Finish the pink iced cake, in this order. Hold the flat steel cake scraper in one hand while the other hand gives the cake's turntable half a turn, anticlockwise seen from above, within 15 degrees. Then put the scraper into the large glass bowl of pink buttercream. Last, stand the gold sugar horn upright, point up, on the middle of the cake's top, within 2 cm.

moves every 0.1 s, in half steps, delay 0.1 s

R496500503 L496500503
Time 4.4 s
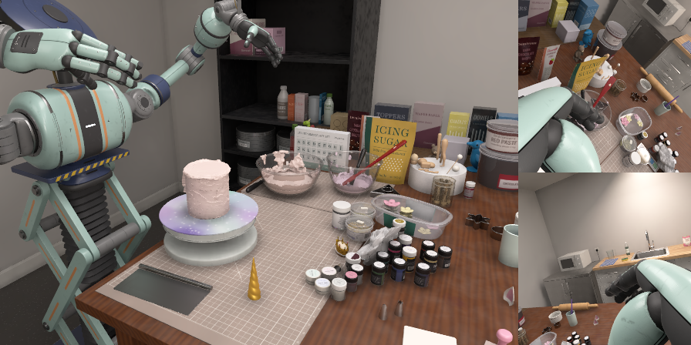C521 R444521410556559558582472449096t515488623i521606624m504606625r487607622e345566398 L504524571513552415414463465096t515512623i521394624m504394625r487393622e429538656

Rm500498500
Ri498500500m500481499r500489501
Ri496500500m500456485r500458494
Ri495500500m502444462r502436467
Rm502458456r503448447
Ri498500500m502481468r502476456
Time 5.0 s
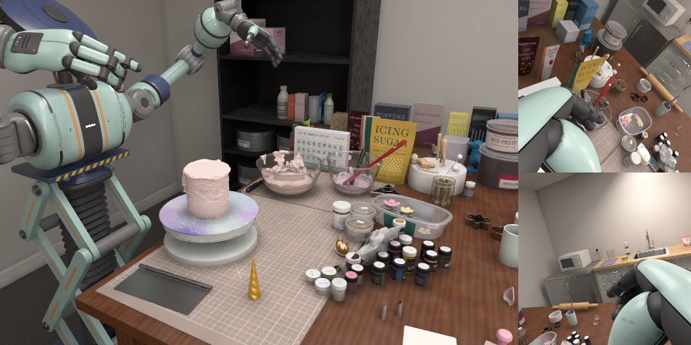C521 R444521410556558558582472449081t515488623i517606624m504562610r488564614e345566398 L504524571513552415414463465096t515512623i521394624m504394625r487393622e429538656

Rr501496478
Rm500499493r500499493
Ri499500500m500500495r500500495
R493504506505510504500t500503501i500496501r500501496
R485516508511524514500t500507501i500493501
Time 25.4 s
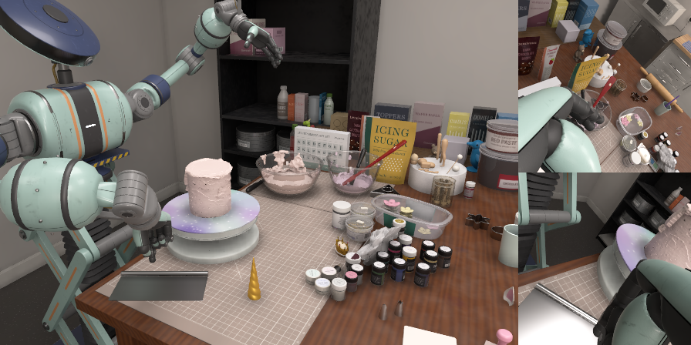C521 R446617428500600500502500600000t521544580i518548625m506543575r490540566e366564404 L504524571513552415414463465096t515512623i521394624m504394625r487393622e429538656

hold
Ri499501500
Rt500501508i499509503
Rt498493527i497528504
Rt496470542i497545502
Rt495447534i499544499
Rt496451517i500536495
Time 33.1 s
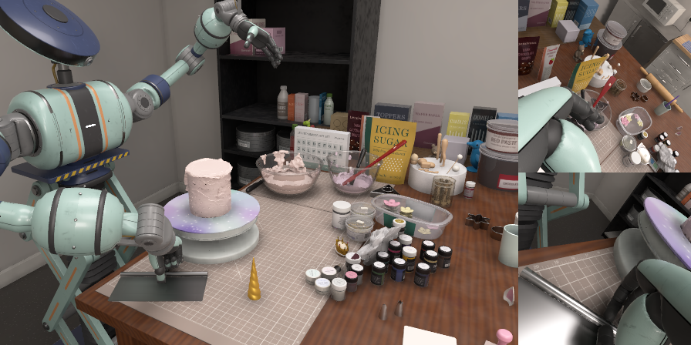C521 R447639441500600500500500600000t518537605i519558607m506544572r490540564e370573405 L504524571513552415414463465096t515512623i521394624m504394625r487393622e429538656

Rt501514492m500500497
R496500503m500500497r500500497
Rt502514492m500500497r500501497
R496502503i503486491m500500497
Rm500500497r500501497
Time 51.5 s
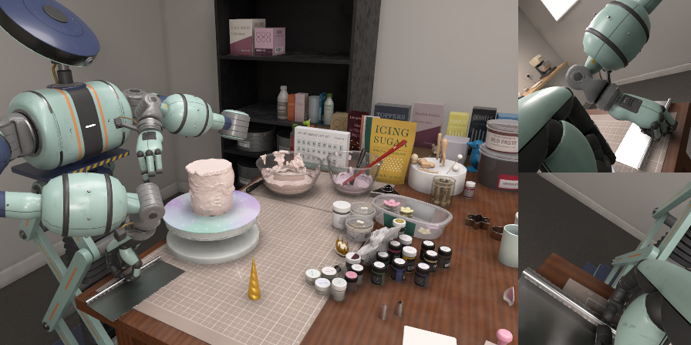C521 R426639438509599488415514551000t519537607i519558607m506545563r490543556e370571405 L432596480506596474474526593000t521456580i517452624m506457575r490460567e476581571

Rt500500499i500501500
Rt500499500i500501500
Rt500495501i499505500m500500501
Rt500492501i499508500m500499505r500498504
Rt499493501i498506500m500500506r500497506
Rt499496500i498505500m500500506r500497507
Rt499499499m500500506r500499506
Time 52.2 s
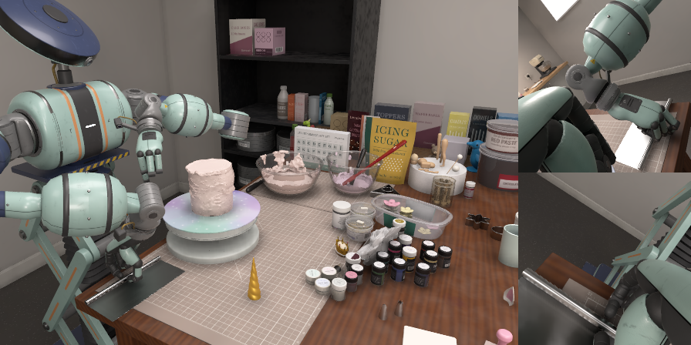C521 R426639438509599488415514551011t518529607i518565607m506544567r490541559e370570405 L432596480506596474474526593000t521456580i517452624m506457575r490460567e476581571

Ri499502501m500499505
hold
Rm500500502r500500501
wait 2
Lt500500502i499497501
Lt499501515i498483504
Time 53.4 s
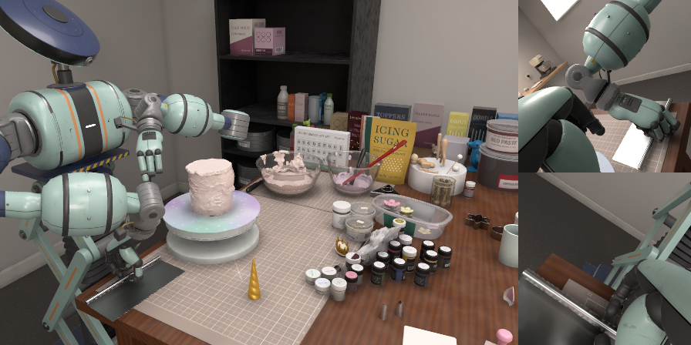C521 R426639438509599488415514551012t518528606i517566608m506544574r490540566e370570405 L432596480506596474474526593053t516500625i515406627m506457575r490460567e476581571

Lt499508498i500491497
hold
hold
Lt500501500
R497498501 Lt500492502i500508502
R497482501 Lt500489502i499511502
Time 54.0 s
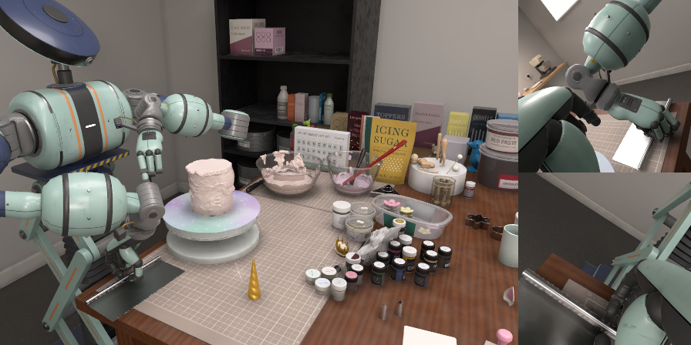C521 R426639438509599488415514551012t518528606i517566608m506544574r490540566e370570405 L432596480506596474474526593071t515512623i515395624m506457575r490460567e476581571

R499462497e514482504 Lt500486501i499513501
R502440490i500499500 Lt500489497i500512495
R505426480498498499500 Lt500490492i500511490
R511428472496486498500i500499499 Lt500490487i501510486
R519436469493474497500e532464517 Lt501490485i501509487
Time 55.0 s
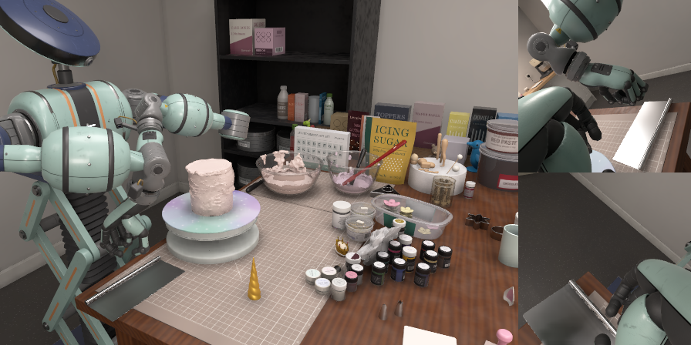C521 R434617428518597485404520519012t518528606i517566608m506544574r490540566e373552408 L432596480506596474474526593021t517478607i517427608m506457575r490460567e476581571

R519486482491462496500e525490516
R519486482489462495500e523498513
R519486482489462495500e521498512 Lt500500499i500503499m500500499r500500499
R518486484492462494500e517496510 Li500501500
R519486482492462494500 Li500501500
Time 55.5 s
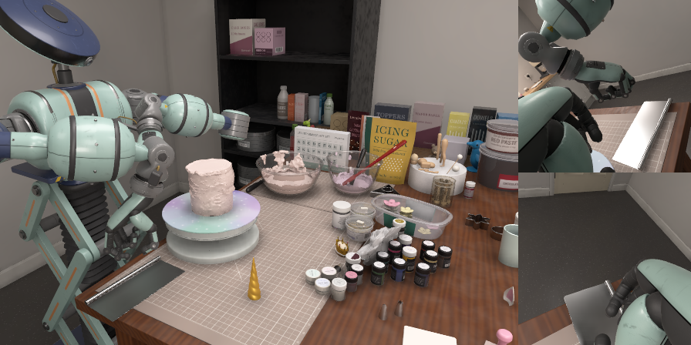C521 R440613423527595485405524483012t518528606i517566608m506544574r490540566e375546411 L432596480506596474474526593018t516477606i517431607m506457574r490460566e476581571

R519486482491462496500 Lt501499500i500499500
R519486482491462496500 Li500499500
R519486482489464495500 Lm500500501
R520486481490464493500
R520486481492462494500
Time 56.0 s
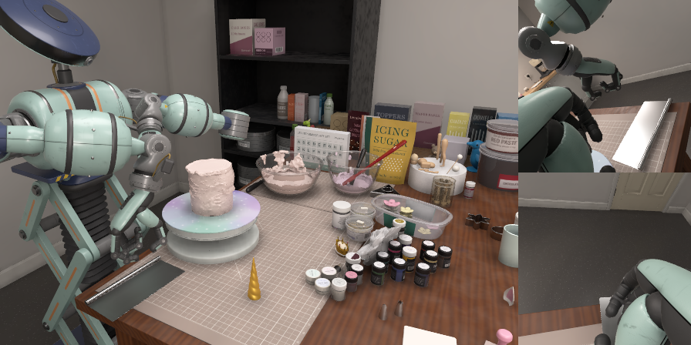C521 R446610418536593488417525449012t518528606i517566608m506544574r490540566e374544411 L432596480506596474474526593018t517476606i517430607m506457574r490460566e476581571

R519486482491462496500
R519486482491462496500
R520488485491462496500
R522490486490462493500
R522492486490462493500 L496500498500498500500
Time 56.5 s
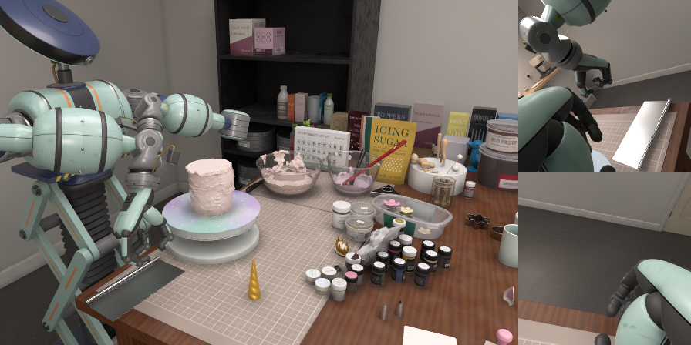C521 R453607413542591495441523422012t518528606i517566608m506544574r490540566e370543409 L432596480506596474474526593018t517476606i517430607m506457575r490460566e476581571

R522492486491462496500 L493506486504492502500
R522490486491462496500 L491514467505484503500
R522490486492462494500 L491522449507476503500e484506435
R520492485492464494500 L489528439511472505500e478504424
R522492486491462496500 L487532432511470505500e470506418
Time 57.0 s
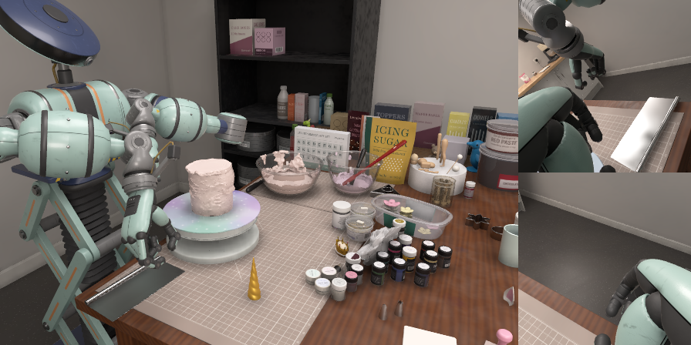C521 R460605410547588503473518405012t518528606i517566608m506544574r490540566e365543407 L431600472507598480461521590018t517476606i517430607m506457575r490460566e474581561

R522490486491462496500 L487532432510468507500e468508423
R524488487490462493500 L490532431510466507500e462510425
R524490487490462493500 L490532431510468507500
R524492487492462494500 L488532431511468505500e457500431
R522492486491462496500 L487534432511468505500e459480437
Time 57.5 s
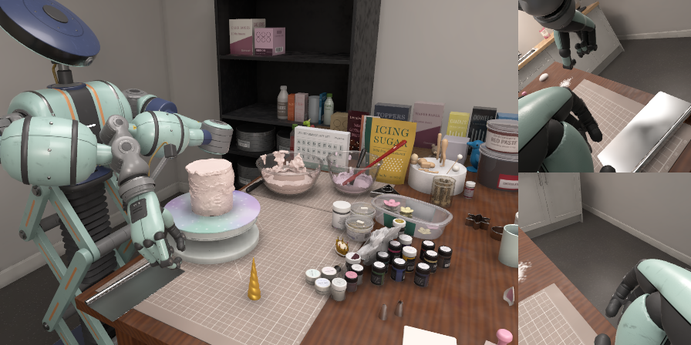C521 R467603406547587512508510401012t518528606i517566608m506544574r490540566e360545405 L429609454504600491436509576018t517476606i517430607m506457575r490460566e464582539

R522490486491464496500 L489530438509470504500e459466441
R524490487492464494500 L490528445506474505500e462458449
R523492489492462494500 L492524456505478504500e468466461
R521492488491464496500 L495516469503484504500e473488472
R516492490493472497500 L494508484502492501500e486500487
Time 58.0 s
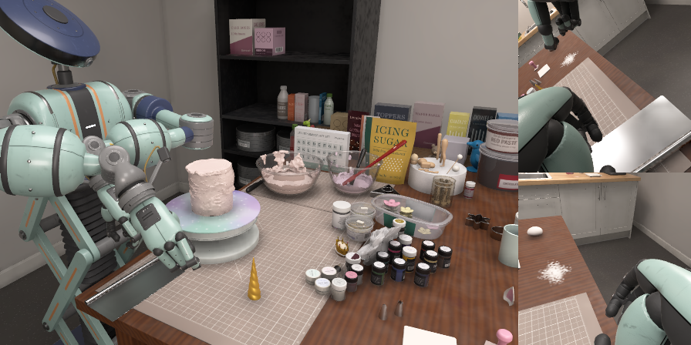C521 R474601402545587521541501409012t518528606i517566608m506544574r490540566e357548403 L427617439501600500419501559018t517476606i517430607m506457575r490460566e453573523

R511492494495480496500 Le495502496
L498502504500500500500
hold
R496498503500500500500
hold
L497498501
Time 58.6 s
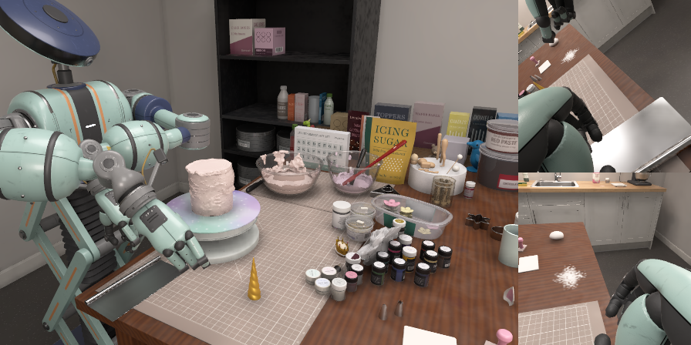C521 R476600401544587524552498414012t518528606i517566608m506544574r490540566e356549403 L427618438500600500418500557018t517476606i517430607m506457575r490460566e451572521

hold
hold
hold
R496500505
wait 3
L496524500
L492550498500498500500
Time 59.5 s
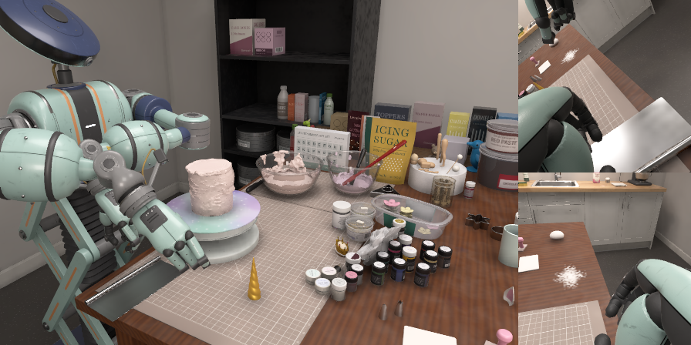C521 R476600401544587524552498414012t518528606i517566608m506544574r490540566e356549403 L427618438500600500418500557018t517476606i517430607m506457575r490460566e451572521

L492564498
L492558498
L496550500
L497538501
L498520504
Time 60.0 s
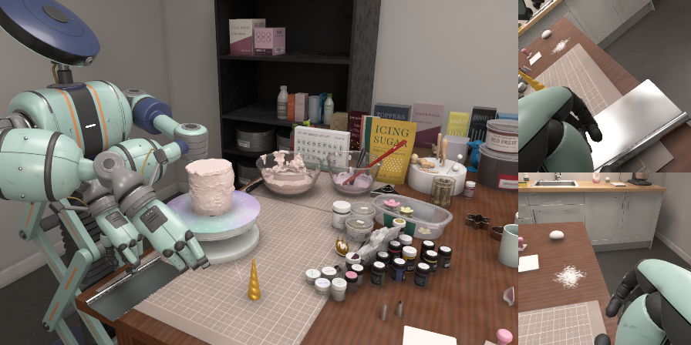C521 R476601401544587524552498414012t518528606i517566608m506544574r490540566e356549403 L426632437500600500417500556018t517476606i517430607m506457575r490460566e449581520

L496506503
L497498501
hold
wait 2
L496500503
L495504502
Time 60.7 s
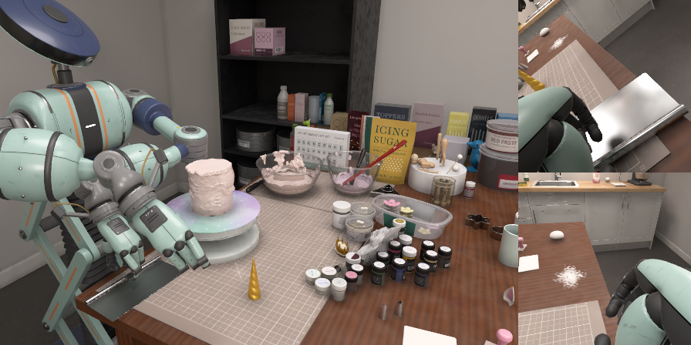C521 R476600401544587524552498414012t518528606i517566608m506544574r490540566e356549403 L426635437500600500417500556018t517476606i517430607m506457575r490460566e449582521

L495508502
L496510503
L498510504e501522507
L498510504e500530509
L496512503
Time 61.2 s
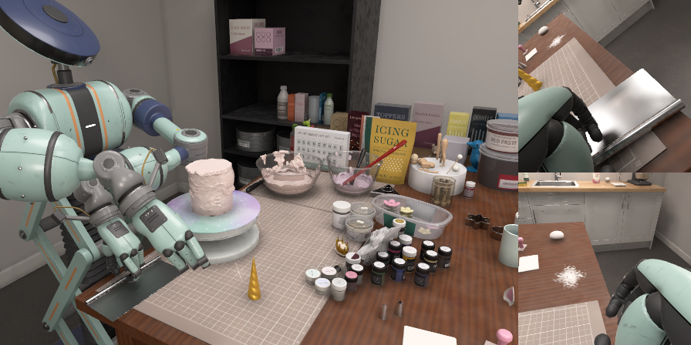C521 R476600401544587524552498414012t518528606i517566608m506544574r490540566e356549403 L425637437500600500417500556018t517476606i517430607m506457575r490460566e449584521

L497512501
L497510501
L496498503
L496496503i500499502
hold
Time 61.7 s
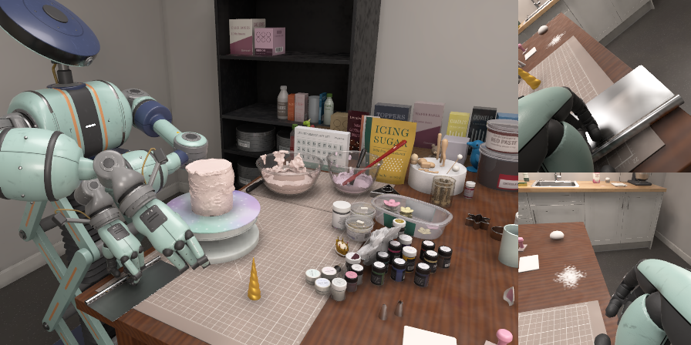C521 R476600401544587524552498414012t518528606i517566608m506544574r490540566e356549403 L425639437500600500417500556018t517476606i517430607m506457575r490460566e448587521

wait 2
Li499499501
Lt500498500i500502500
L497500501499500502500t500495500i500505500
hold
Li500505500
Li500504500
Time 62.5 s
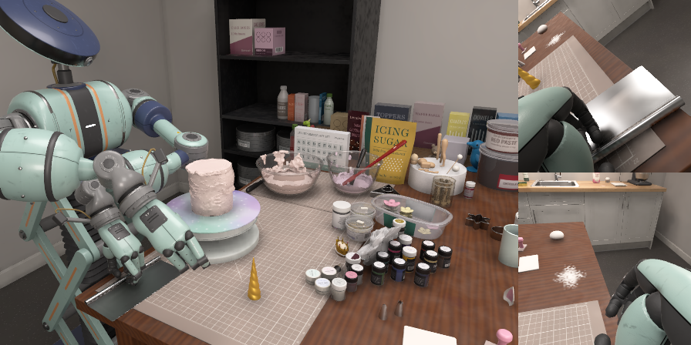C521 R476601401544587524552498414012t518528606i517566608m506544574r490540566e356549403 L425639437500600500417500556012t517472606i517434607m506457575r490460566e449587521

Lt500499500i500504500
Lt500498500i500504500
L497498501t500497500i500504500
Lt500496500i500504500
Li500504500
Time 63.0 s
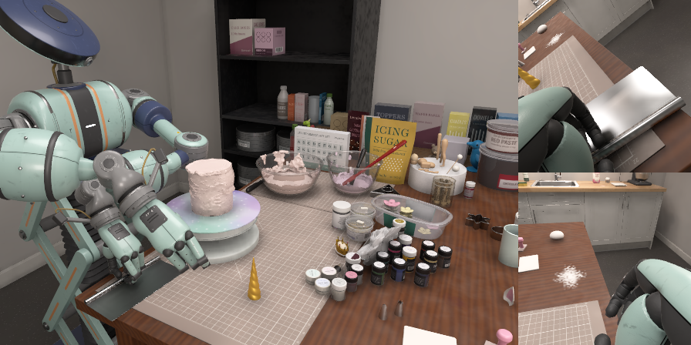C521 R476600401544587524552498414012t518528606i517566608m506544574r490540566e356549403 L425639437500600500417500556006t517469606i518439607m506457575r490460566e448587521

Lt500497500i500504500
Lt500497500i500505500
Lt500497500
L497500501t501498498i501503498m500500499
L497502501t501491494i502508494m500500497r500499498
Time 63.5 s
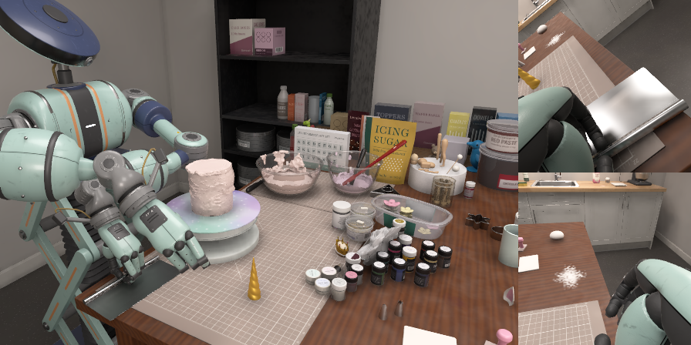C521 R476600401544587524552498414012t518528606i517566608m506544574r490540566e356549403 L425638437500600500417500556000t517465607i518443608m506457575r490460566e448587521

Lt502486491i503514491r500500497
Lt502485491m500500497
L496502503t502484491i503515491m500500497r500500497
Lm500500497r500500497
Lm500500497
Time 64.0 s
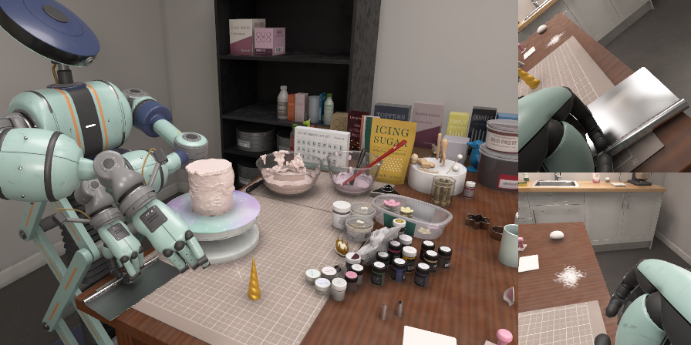C521 R476600401544587524552498414012t518528606i517566608m506544574r490540566e356549403 L425639437500600500417500556000t518465606i519444607m506457571r490460562e448588521

Lm500500497r500499497
hold
Lm500500497r500499497
hold
Lm500500497r500499498
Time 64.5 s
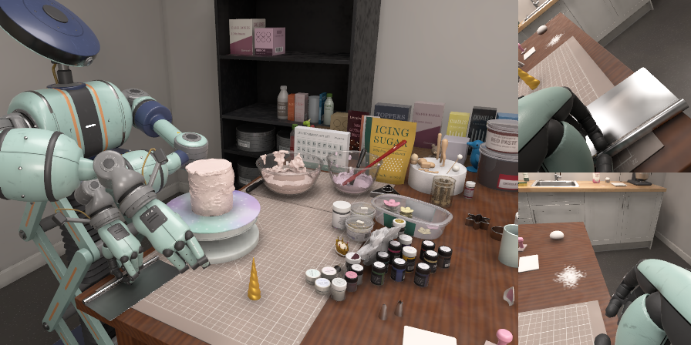C521 R476600401544587524552498414012t518528606i517566608m506544574r490540566e356549403 L425639437500600499417500556000t518464606i519444607m506457566r490459558e448588521

hold
hold
L499490502m500499499r500499499
L499480502
L497466501
L496452498
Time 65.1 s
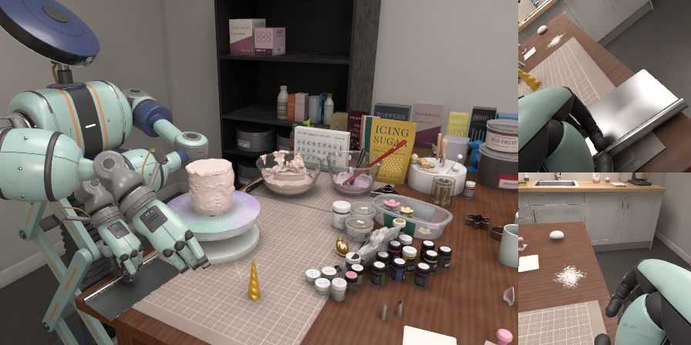C521 R476601401544587524552498414012t518528606i517566608m506544574r490540566e356549403 L425637437499600500417500556000t518464606i519444608m506456563r490457556e449587521

L495426496e502460492
L495404496e506424492
L499390497e507402494
L503388499e503390499
L504404500e500408504
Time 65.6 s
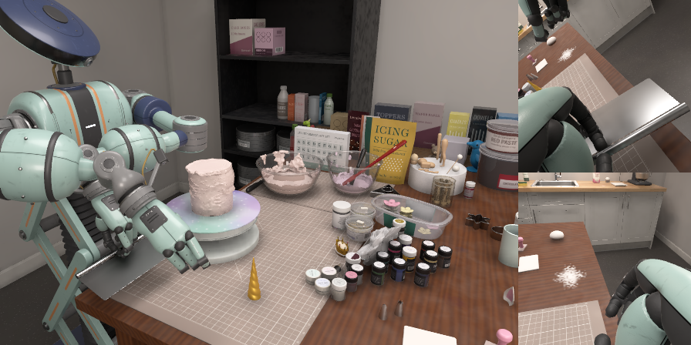C521 R476601401544587524552498414012t518528606i517566608m506544574r490540566e356549403 L425617436500600500417500556000t518464605i519444608m506456563r490457555e449571519

L505426503e499432506
L501460503e500468504
L499486502t502485492i504516489m500499500e501492503
L499498502
hold
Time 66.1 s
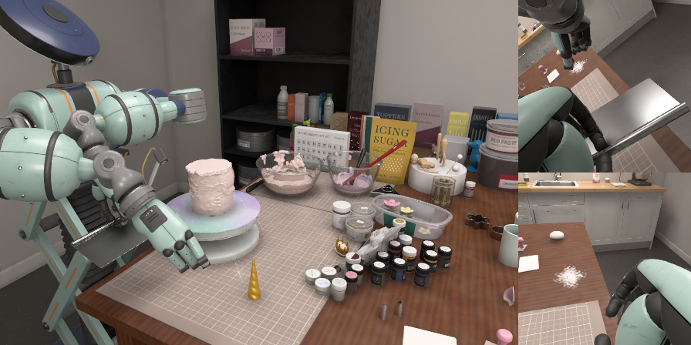C521 R476601401544587524552498414012t518528606i517566608m506544574r490540566e356549403 L426602436499600500417499556000t518464605i519444608m506455563r490457555e449554520

hold
hold
Rt500499501i500501502
Rt500494509i498509511
Rt500481517i497523517
Rt500469516i498532514
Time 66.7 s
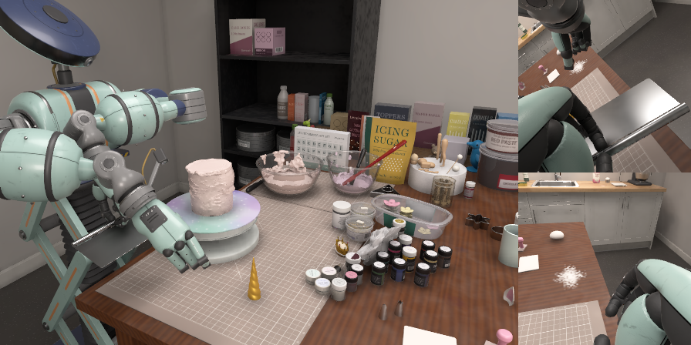C521 R476600401544587524552498414015t518527609i517569612m506544574r490540566e356549403 L426602436499600500417500556000t518464606i519444608m506455563r490457555e449554521

Rt499469508i500526505
Rt499478501
Rt498489498i501507498
Rt498495499
hold
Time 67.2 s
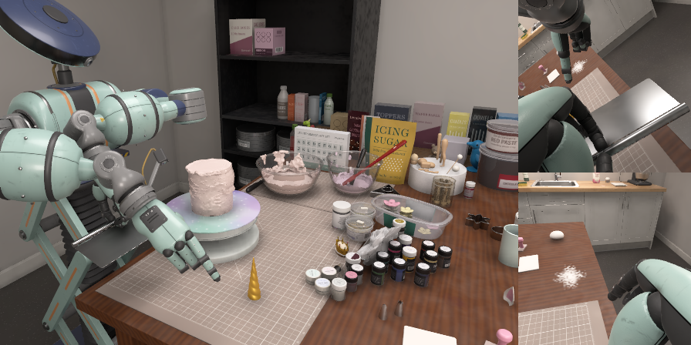C521 R476600401544587524552498414069t516490624i515603624m506544574r490540566e356549403 L426602436499600500417500556000t518464606i519444608m506455563r490457555e449554521

hold
hold
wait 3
Rt500501501i500493502 L500482518501504494500
Rt500504501i500489502 L505464537501512487500
Rt500508501i500487501 L507446556502518481500e526442543
